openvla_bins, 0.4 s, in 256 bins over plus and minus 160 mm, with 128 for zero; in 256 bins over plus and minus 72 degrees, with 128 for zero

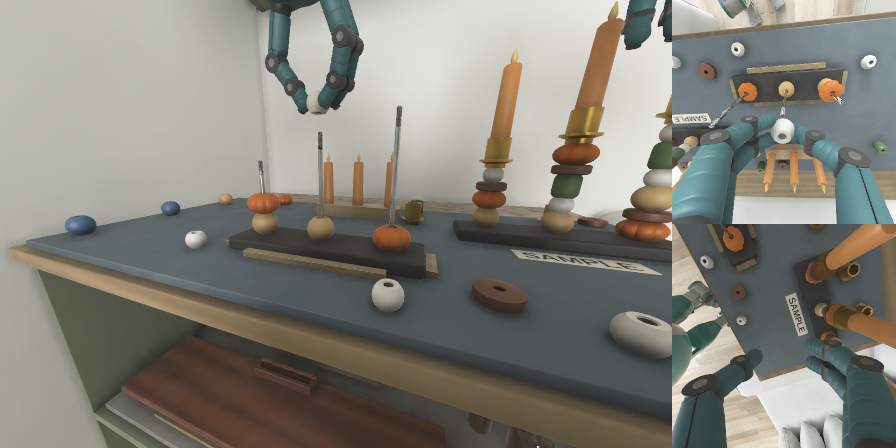R 276 -176 180, 1 96 28, 61 -23 76, 46, tips 0 -32 146, 12 31 147, -12 31 147. L -23 -148 258, 11 92 37, -88 -8 46, 18, tips 0 19 145, 12 -17 146, -12 -16 146. Base. Head -4 16. Camera 132, 0 -96 -27

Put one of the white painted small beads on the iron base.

128 128 128 128 128 128 95 128 128 128 128 128 128 128 128 128 129 135 129 128 128 128 6 128 128 128 128 128 128 128 128 128 128 128 128 128 128
